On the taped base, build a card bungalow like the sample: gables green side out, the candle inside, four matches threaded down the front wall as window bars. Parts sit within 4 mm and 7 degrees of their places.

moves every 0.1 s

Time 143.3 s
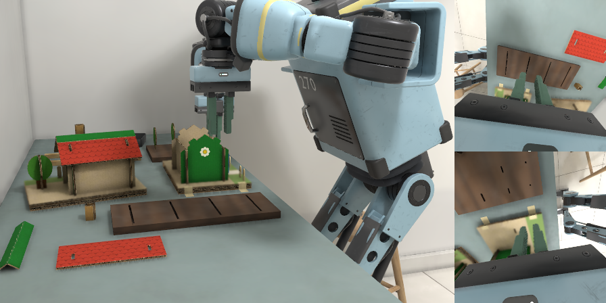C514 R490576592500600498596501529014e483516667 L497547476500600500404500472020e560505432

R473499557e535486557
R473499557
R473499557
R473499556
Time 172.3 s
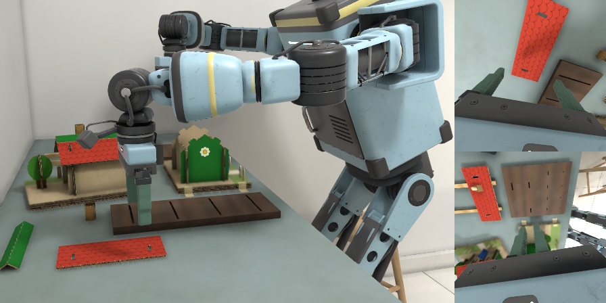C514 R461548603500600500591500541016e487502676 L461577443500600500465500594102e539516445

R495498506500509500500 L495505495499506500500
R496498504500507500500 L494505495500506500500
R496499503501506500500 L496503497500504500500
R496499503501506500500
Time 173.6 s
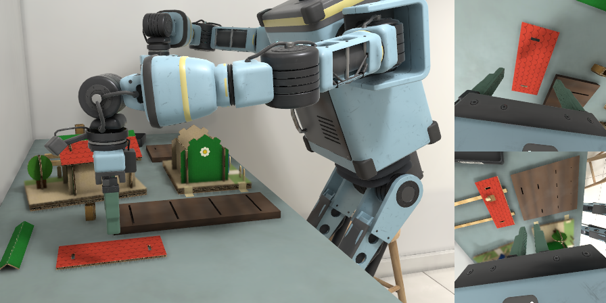C514 R448548602501600500596499529016e479502674 L449580439500600500472500596102e528517445

hold
hold
hold
hold
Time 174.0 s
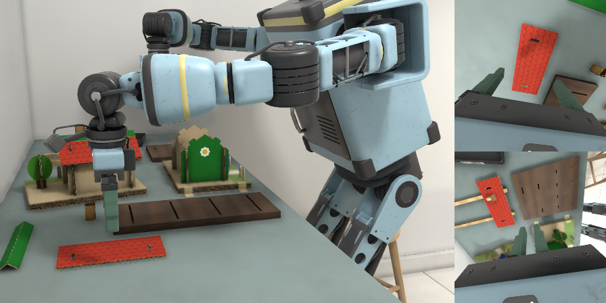C514 R449547602500600500596500529016e477502674 L450578439500600500472500596102e526517445

hold
hold
hold
hold
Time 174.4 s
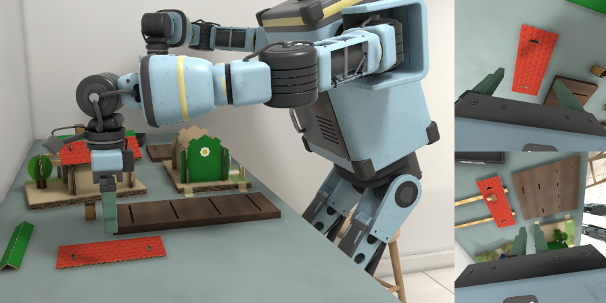C514 R449547602500600500596500529016e477502674 L450579439500600500472500596102e526517445

hold
L499501500
L500506500
L500510500
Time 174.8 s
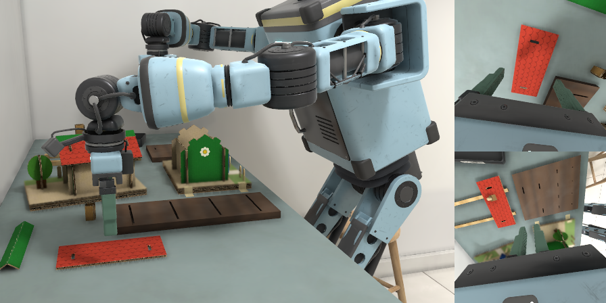C514 R449547602500600500596500529016e477502674 L450580439500600500472500596102e526517445

L500509500
L500505500
hold
hold
L500500500
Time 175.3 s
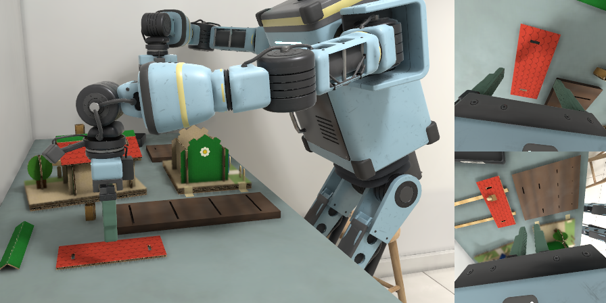C514 R449547602500600500596500529016e477502674 L449582439500600500472500596102e526518445

hold
hold
L501511501501500501493
L501521502
L501523501
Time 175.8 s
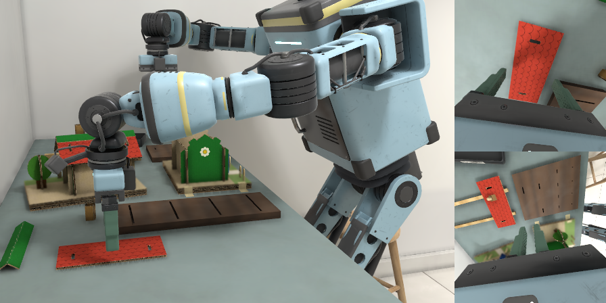C514 R449547602500600500596500529016e477502674 L450588439499600501472499596095e526521445

L500519500
L500514500
L500510501
L500506500
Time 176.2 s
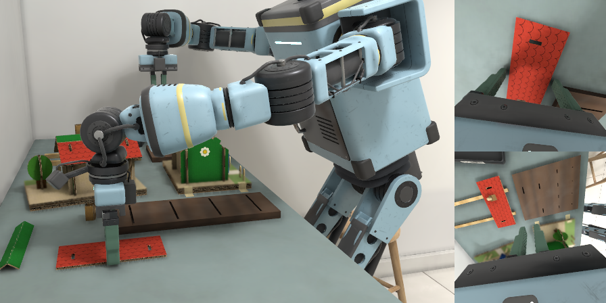C514 R449547602500600500596500529016e477502674 L450594439499600501472499596095e526524447

L500504500
hold
hold
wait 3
L500500500500500500497
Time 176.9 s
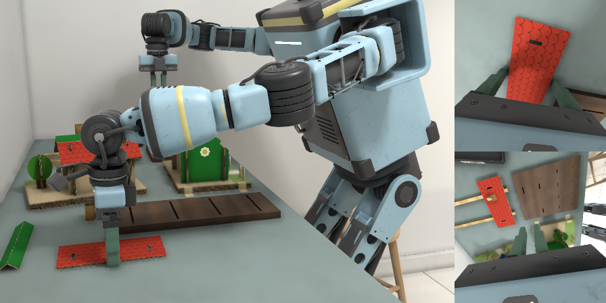C514 R449547602500600500596500529016e477502674 L450594439499600501472499596095e526524447

hold
L500500500500500500497
hold
L500500500500500500497
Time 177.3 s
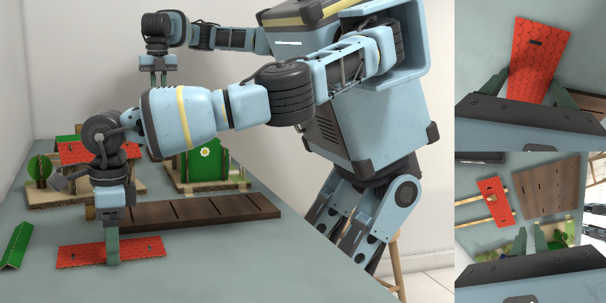C514 R449547602500600500596500529016e477502674 L450594439499600501472499596089e526524447

hold
L500500500500500500497
hold
L500500500500500500497
hold
L500500500500500500497
hold
L500500500500500500497
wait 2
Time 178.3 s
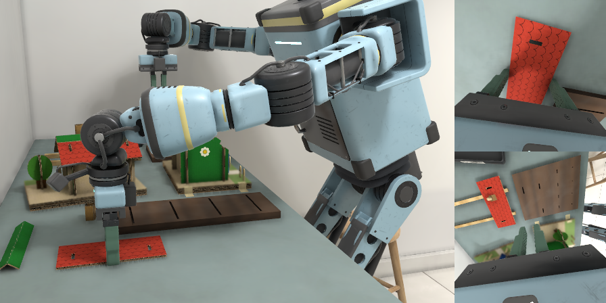C514 R449547602500600500596500529016e477502674 L450594439499600501472499596083e526524447

L500492500
L501483502500499500500
L504477512498494499500
L509475526495488498500
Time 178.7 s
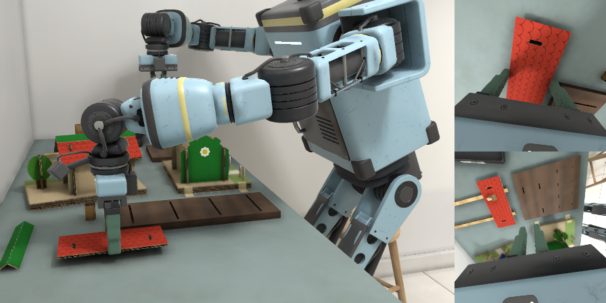C514 R449547602500600500596500529016e477502674 L451588441500600499468500595083e527522445

L515474542493481497500e506485491
L519474552492475495500
L521475557491473493500
L521476559492473492500
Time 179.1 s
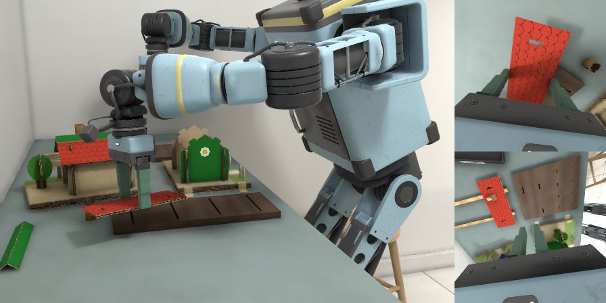C514 R449547602500600500596500529016e477502674 L458577462508599489440514578083e527517444

L520475559493473492500
L518474560494473491500e475486524
L514474562494473490500e470473531
L509474563495472490500e468466538
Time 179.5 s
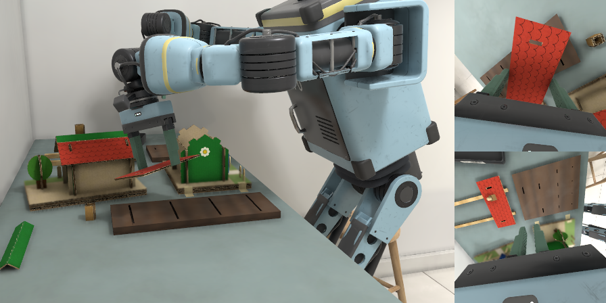C514 R449547602500600500596500529016e477502674 L466566488525596485417529547083e517510454

L503475563496472489500e471467544
L499475564497472489500e472479549
L496479566499473489500e476486551
L495485564500473490500e481493548
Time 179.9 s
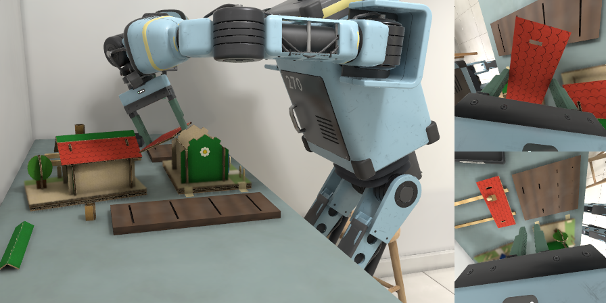C514 R449548602500600500596500529016e477502674 L466556515544590495411545509083e505500474

L495496559500475491500e485504544
L497508551501479492500e490516535
L500515541501484493500e495518526
L503517530501488496500e497514515
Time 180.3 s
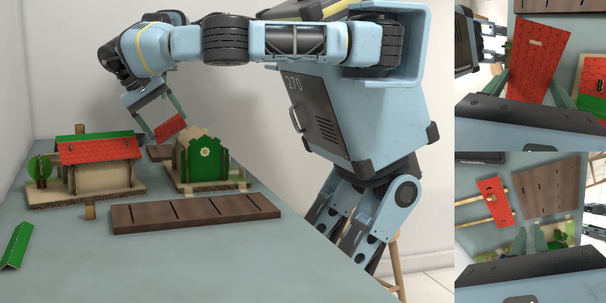C514 R449547602500600500596500529016e477502674 L465558538554583511419555482083e500504490

L505516518501493498500
L506512508
L505507503
L503504500
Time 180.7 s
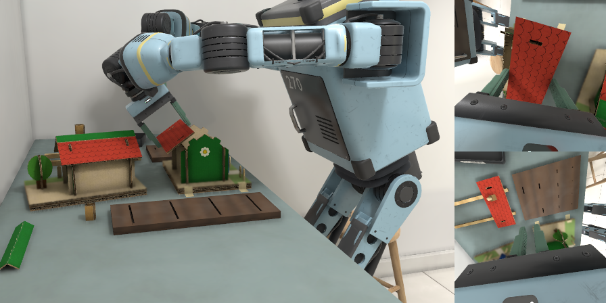C514 R449547602500600500596500529016e477502674 L467563543555582516421557477083e500508491

hold
hold
hold
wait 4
L509496503
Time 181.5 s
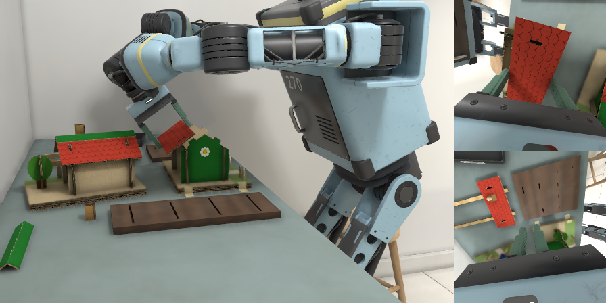C514 R449547602500600500596500529016e477502674 L467564543555582516421557477083e500508490

L516494505500499500500
L513496504
L506500501
hold
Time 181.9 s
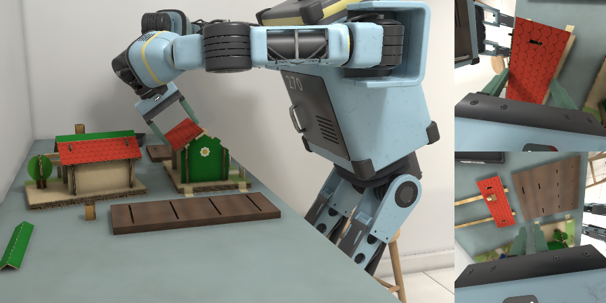C514 R449547602500600500596500529016e477502674 L472562544554582516421557476083e501507486

L500501500
hold
hold
hold
L501502501
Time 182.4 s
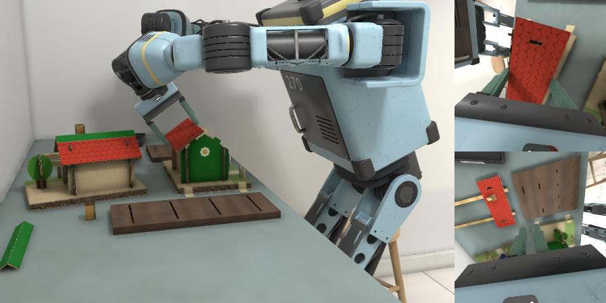C514 R449547602500600500596500529016e477502674 L472563544555582516421557476083e501507486

L502503501
L503504501
L502504500
L502504500
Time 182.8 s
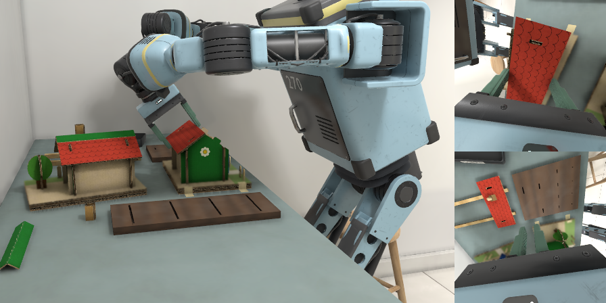C514 R449547602500600500596500529016e477502674 L473564545555582516421557477083e501508486

L503504501
L503504501
L502504501
L501502500
hold
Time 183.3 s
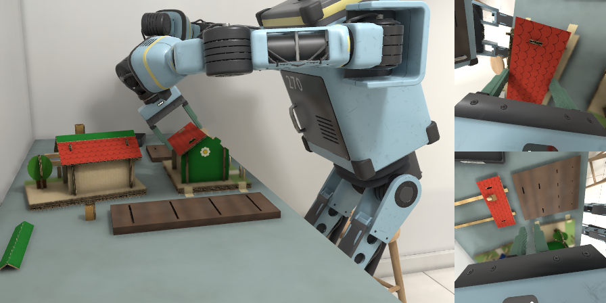C514 R449547602500600500596500529016e477502674 L474565545554582516421557476083e501509485

hold
L500500500
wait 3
L500500500500500500513
hold
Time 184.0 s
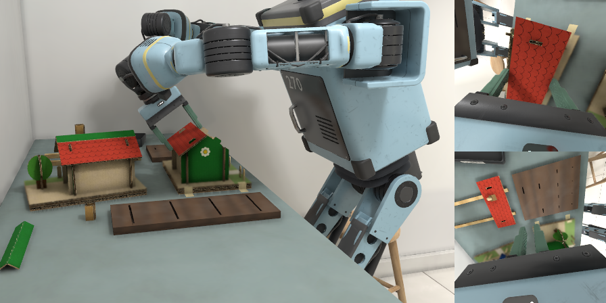C514 R449547602500600500596500529016e477502674 L474565545554582516421557476092e501509485

hold
hold
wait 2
R492507500500500500540 L495492499
R483515501500500500540 L491484494
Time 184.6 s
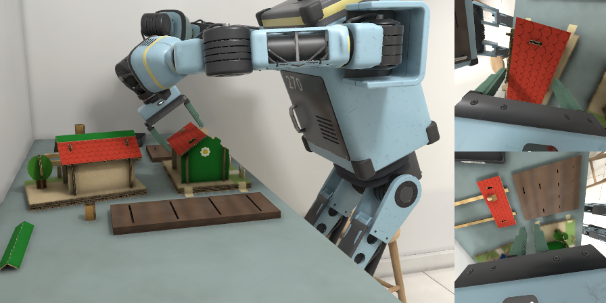C514 R447548602500600500596500529022e477502673 L473564545555582516421557476096e501508486

R475522501500500500540 L493481480499500504500
R468526501500500501540 L499482464498500508500
R463530501500500501540 L507485450497500511500e519478449
R460534501500500501537 L513489442496500513500e528477441
